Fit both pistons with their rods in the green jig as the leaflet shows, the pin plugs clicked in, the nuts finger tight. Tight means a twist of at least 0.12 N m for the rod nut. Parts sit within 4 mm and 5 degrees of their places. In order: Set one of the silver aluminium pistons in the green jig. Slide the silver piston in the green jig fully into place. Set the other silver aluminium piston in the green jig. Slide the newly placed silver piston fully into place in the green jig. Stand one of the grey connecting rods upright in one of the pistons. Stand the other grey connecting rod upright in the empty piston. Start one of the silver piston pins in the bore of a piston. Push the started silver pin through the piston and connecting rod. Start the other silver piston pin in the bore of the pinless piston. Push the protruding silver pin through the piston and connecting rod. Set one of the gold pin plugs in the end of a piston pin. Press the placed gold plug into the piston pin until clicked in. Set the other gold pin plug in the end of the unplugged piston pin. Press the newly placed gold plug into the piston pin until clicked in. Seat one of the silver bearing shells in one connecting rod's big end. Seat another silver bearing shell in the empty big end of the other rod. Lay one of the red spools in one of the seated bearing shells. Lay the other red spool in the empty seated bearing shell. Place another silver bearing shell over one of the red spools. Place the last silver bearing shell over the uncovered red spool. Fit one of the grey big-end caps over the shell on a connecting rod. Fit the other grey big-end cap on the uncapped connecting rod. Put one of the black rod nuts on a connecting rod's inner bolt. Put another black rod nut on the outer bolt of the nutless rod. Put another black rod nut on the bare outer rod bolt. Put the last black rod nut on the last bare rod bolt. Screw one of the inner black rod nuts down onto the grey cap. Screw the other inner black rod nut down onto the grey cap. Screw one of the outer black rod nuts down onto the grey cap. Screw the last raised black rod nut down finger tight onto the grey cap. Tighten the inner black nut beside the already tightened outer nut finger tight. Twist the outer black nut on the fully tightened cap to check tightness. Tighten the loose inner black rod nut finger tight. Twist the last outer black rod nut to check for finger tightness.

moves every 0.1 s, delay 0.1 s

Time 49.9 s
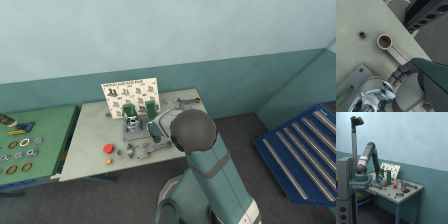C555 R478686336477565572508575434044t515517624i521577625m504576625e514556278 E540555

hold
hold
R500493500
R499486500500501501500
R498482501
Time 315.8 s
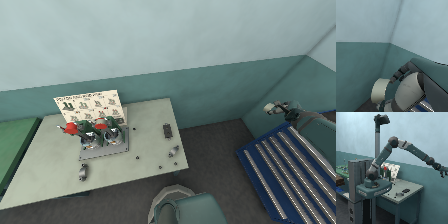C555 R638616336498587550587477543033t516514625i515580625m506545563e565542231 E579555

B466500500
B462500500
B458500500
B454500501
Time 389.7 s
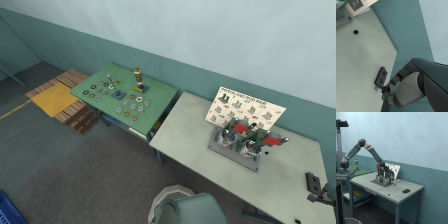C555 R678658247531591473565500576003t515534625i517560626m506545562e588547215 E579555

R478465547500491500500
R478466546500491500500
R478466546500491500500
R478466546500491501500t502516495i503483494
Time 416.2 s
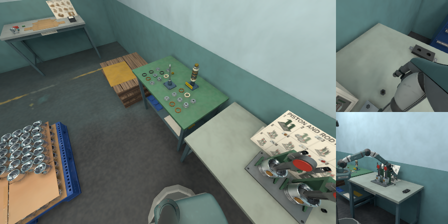C555 R716679224508583556564539434070t515487623i515602625m506544574e616579204 E579555

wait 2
E496500
E476500
E445500
E409500
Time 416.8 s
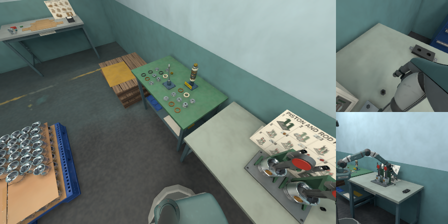C555 R716679233505583556567539437070t515487623i515602625m506544574e617579209 E577555

E381500
E364500
E363500
E377500
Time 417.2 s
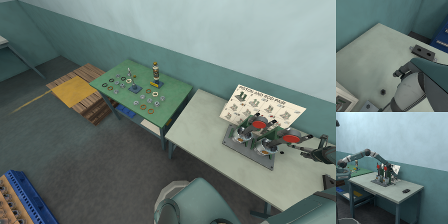C555 R692679331479583552588539474070t515487623i515602625m506544574e615579265 E550555

E406500
E443500
hold
hold
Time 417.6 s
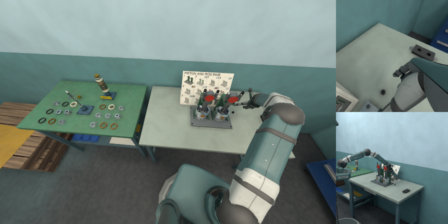C555 R641679396461583541592539509070t515487623i515602625m506544574e594579305 E528555

hold
hold
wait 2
R501507500t500507501i500493500
R502515499t500512501i500488500
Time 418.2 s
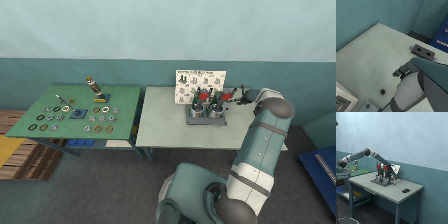C555 R637679399460583540591539511070t515488623i515602625m506544574e593580307 E526555

R503526499499499500500t500514501
R503531500t500512497i500489490
R502530499499499500500t500511491i501488482
R502522499t501513483i501489484
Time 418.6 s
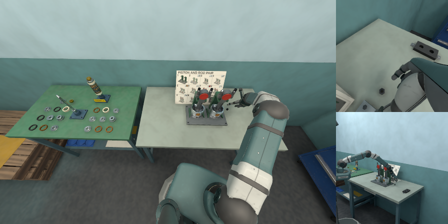C555 R638690398460583538591539511045t515504623i515585621m506544574e595587309 E526555

R502511499t501510485i501491491
Rt501511490i501490498
R500500500t500511497i501489500
Rt501511499i501495500
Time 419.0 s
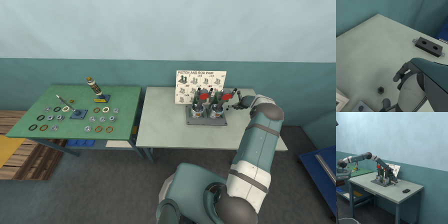C555 R639694398460583538591539511024t517518607i517571608m506544574e595590310 E526555

Rt500504500i500500499
Rt500499499i501498499m500500499
Rt500497500i500498500m501500500
R501499500t500502500m500500501
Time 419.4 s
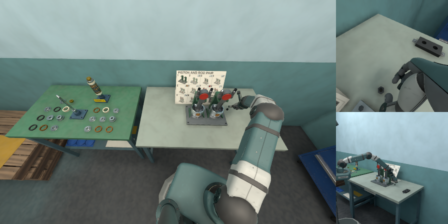C555 R639694398460583538591539511016t517524606i518567607m506544574e595590310 E526555

Rm500500501
Rt501504500
Rt500502499i500496499m500500499
Rt500502500i500499500
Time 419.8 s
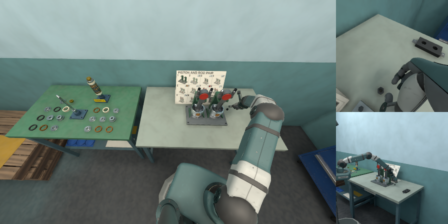C555 R639694398460583538591539511013t517527607i517566608m506544575e595590310 E526555

R499504502t500502499i500497499
R498512506t500501500i500501500
R497521510501500500500m500500501
R497527513t500499501
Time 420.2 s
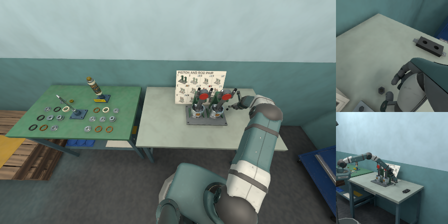C555 R639697400460583538591539512010t517529606i518564607m506543574e595594311 E526555

R497528510502500500500
R498525505
R499517502
R500508501
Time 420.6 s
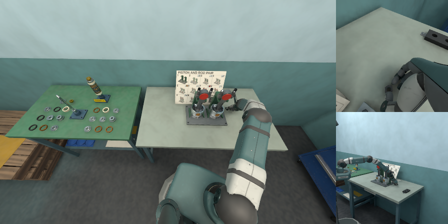C555 R638707403460583540591539512011t517528607i518565607m506543575e595604313 E526555

hold
Ri499503502
Rt501505500i500497502
R498503500t500505500
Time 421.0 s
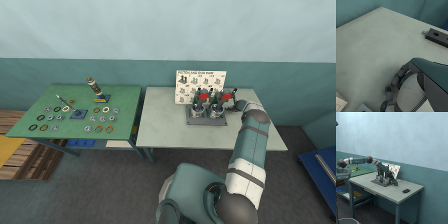C555 R638708404460583540592538513009t517529607i518562607m506543575e596604313 E526555

Ri500496501
Rt500503499i500495500
Rt500503500i501495500
Rt500499500i500499500
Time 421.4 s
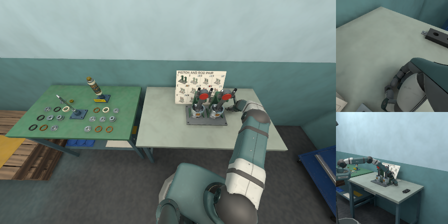C555 R638708404460582540592538512002t518533606i518557608m506543575e596604313 E526555

Rt499500500i500499499m500500499
Rt499501499i500498498m500500497
Rt500504499i501496498
Rt500503500m500500497
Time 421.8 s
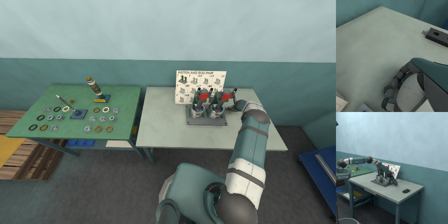C555 R638708404460582540591538512000t519534605i519556607m506544572e596604313 E526555

Rm500500497
Rm500500497
Rt499502500m500500497
R499498500m500500497
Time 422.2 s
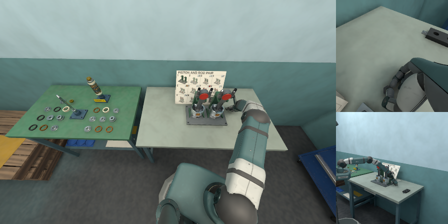C555 R638708404460582540591538512000t519535605i519556607m507544569e596604314 E526555

R499490500
R500476500t500503499i500497499
R500462500499500501500t500503499i500498500m500501498
R500451500498500501500t500503502i500498502m500500508
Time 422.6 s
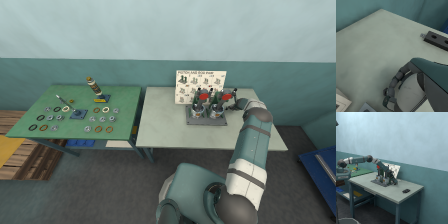C555 R638699403460583540591539512000t518538605i519552606m507544566e595597312 E526555

R499444500497499501500
R496440500496498501500t500503501
R491438502496497501500t500504500
R491454502497497501500t500502499i500498499m499500500
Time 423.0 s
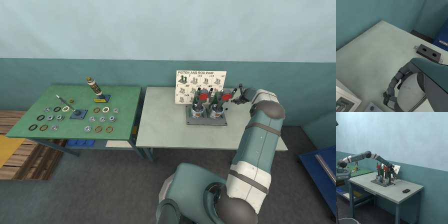C555 R636676403457583535590541512000t518540607i519552608m507543574e592583309 E526555

R495478502i500497498m500500497
Rt500502498
Rm500500497
Rt500502499m500500497
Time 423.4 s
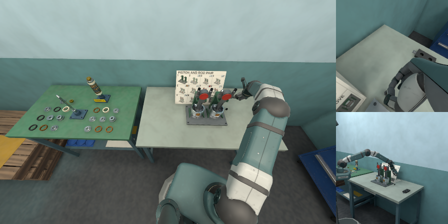C555 R635670404457584533590541513000t518540606i519551608m507544572e591580308 E526555

Rm500500497
hold
hold
Rm500500499
hold
Rt500501499
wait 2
R503499495504502498500
